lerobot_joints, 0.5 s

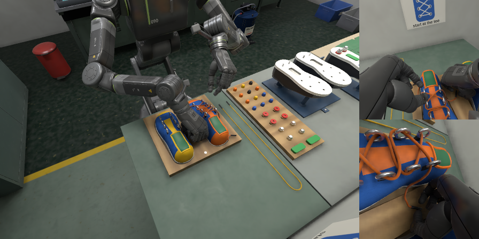R joints 65 28 -59 82 46 -67 3, 623 -128 20, 11 -20 -97, 79 62 -3, 5, tips 17 32 106, 18 62 108, 6 43 74, -10 40 66, -22 39 60. L joints 57 16 -45 108 20 -82 71, 562 -15 163, 25 -46 -85, -97 -13 -22, 4, tips 15 -33 125, 15 -60 126, 7 -44 75, -10 -41 66, -21 -39 60. Torso joints 238. Base. Camera 928 -312 604, -56 24 -80, 45 89 -4
{"right_j1.pos": 64.9, "right_j2.pos": 27.6, "right_j3.pos": -58.5, "right_j4.pos": 81.7, "right_j5.pos": 46.0, "right_j6.pos": -66.5, "right_j7.pos": 2.9, "right_grip.pos": 5, "right_thumb_x.pos": 17.3, "right_thumb_y.pos": 32.3, "right_thumb_z.pos": 106.4, "right_index_x.pos": 18.3, "right_index_y.pos": 61.8, "right_index_z.pos": 107.6, "right_middle_x.pos": 6.1, "right_middle_y.pos": 43.3, "right_middle_z.pos": 74.1, "right_ring_x.pos": -10.0, "right_ring_y.pos": 40.1, "right_ring_z.pos": 66.1, "right_little_x.pos": -21.6, "right_little_y.pos": 39.3, "right_little_z.pos": 59.5, "left_j1.pos": 57.1, "left_j2.pos": 15.6, "left_j3.pos": -45.3, "left_j4.pos": 108.4, "left_j5.pos": 20.1, "left_j6.pos": -82.2, "left_j7.pos": 70.5, "left_grip.pos": 4, "left_thumb_x.pos": 14.8, "left_thumb_y.pos": -33.2, "left_thumb_z.pos": 124.5, "left_index_x.pos": 15.5, "left_index_y.pos": -60.3, "left_index_z.pos": 125.6, "left_middle_x.pos": 6.7, "left_middle_y.pos": -43.7, "left_middle_z.pos": 74.5, "left_ring_x.pos": -9.6, "left_ring_y.pos": -40.6, "left_ring_z.pos": 65.8, "left_little_x.pos": -21.0, "left_little_y.pos": -38.7, "left_little_z.pos": 59.8, "t1.pos": 237.6, "forward.pos": 0.0, "left.pos": 0.0, "turn_left.pos": 0.0}

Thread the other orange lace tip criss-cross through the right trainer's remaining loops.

{"right_j1.pos": 64.9, "right_j2.pos": 27.5, "right_j3.pos": -58.6, "right_j4.pos": 81.6, "right_j5.pos": 46.0, "right_j6.pos": -66.5, "right_j7.pos": 2.9, "right_grip.pos": 0, "right_thumb_x.pos": 17.3, "right_thumb_y.pos": 37.3, "right_thumb_z.pos": 106.4, "right_index_x.pos": 18.3, "right_index_y.pos": 53.0, "right_index_z.pos": 107.6, "right_middle_x.pos": 6.1, "right_middle_y.pos": 43.4, "right_middle_z.pos": 74.2, "right_ring_x.pos": -10.0, "right_ring_y.pos": 40.1, "right_ring_z.pos": 66.2, "right_little_x.pos": -21.4, "right_little_y.pos": 39.4, "right_little_z.pos": 59.6, "left_j1.pos": 57.1, "left_j2.pos": 15.6, "left_j3.pos": -45.3, "left_j4.pos": 108.4, "left_j5.pos": 20.1, "left_j6.pos": -82.2, "left_j7.pos": 70.5, "left_grip.pos": 4, "left_thumb_x.pos": 14.6, "left_thumb_y.pos": -33.8, "left_thumb_z.pos": 124.7, "left_index_x.pos": 15.2, "left_index_y.pos": -60.4, "left_index_z.pos": 125.6, "left_middle_x.pos": 6.6, "left_middle_y.pos": -43.7, "left_middle_z.pos": 74.6, "left_ring_x.pos": -9.7, "left_ring_y.pos": -40.6, "left_ring_z.pos": 65.8, "left_little_x.pos": -20.8, "left_little_y.pos": -38.6, "left_little_z.pos": 59.9, "t1.pos": 237.5, "forward.pos": 0.0, "left.pos": 0.0, "turn_left.pos": 0.0}
